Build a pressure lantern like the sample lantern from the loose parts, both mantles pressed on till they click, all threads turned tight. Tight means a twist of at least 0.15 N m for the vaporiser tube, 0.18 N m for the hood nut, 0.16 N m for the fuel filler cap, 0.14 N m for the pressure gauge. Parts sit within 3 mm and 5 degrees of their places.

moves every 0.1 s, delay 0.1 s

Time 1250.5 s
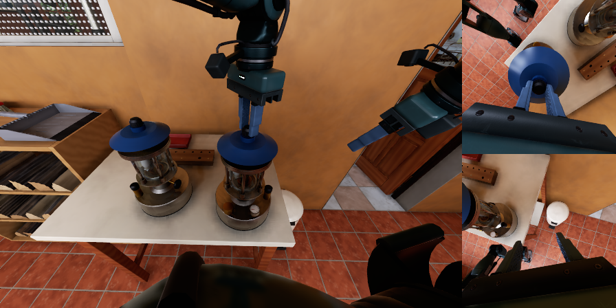C540 R575554319480591537588500547068e631546256 L509548323500600500447499585026e458486269

L500500501500543500500
L500500501500553500500
L500500501500554500500
L500500501500555500500
L500500501500555500500
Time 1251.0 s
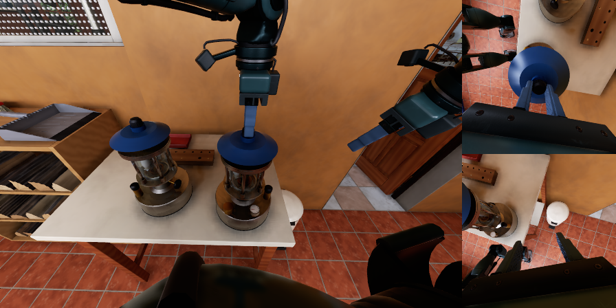C540 R575554319480591537588500547068e631546256 L509548323500600500525500597025e453490275

L500500501500555500500
L500501501500555500500
L500501501500555500500e494509507
L500501501500555500500
L500501501500555500500
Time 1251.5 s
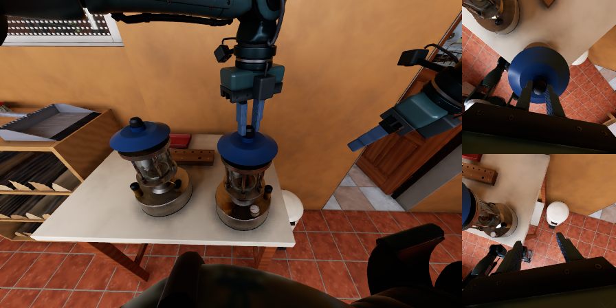C540 R575554319480591537588500547068e631546256 L509548323500600500595500530025e449495279

L500501501500555500500
L500501501501555500500
L500501501501555500500
L500501500500555500500
L500501500500555500500
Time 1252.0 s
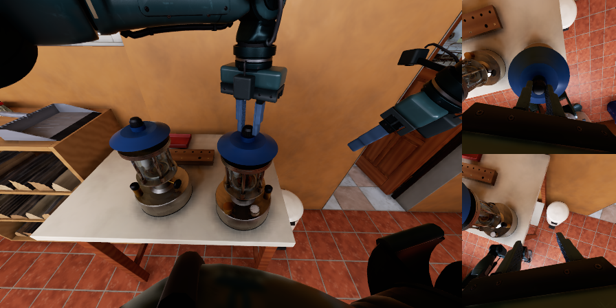C540 R575554319480591537588500547068e631546256 L509548323500600500576500435025e446501284

L500501500500555500500
L500501500500555500500
L500501500500555499500e499507504
L500501500500554499500
L500501500500554500500
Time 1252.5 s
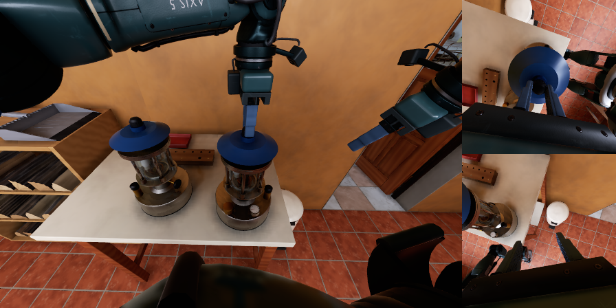C540 R575554319480591537588500547068e631546256 L509548323500600499484500401025e445506286

L500501500500555500500
L500501500500555500500
L500501500500555500500
L500501500500555499500
L500501500500555499500
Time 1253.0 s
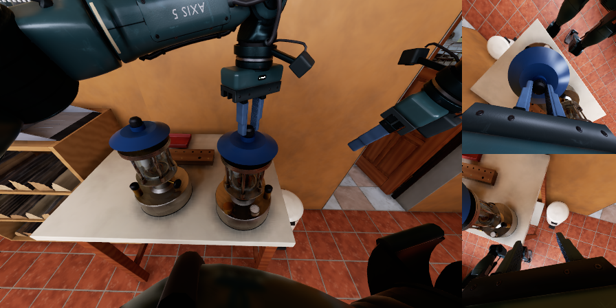C540 R575554319480591537588500547068e631546256 L509548323499600500413499451025e446510288

L500501500500555499500e499500500
L500501500500554500500
L500501500500554500500e499501500
L500501500500551499500
L500501500500532500500
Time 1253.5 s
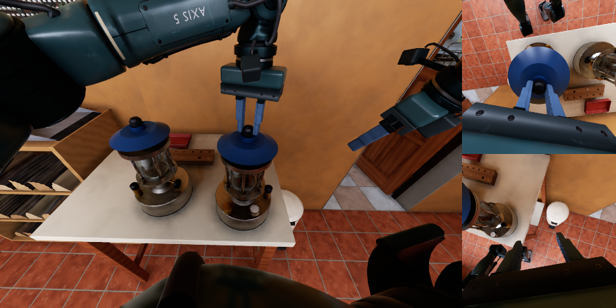C540 R575554319480591537588500547068e631546256 L509548323499600500417499556025e446512289

L500501500500513500500
hold
hold
L500501500500499500510
hold
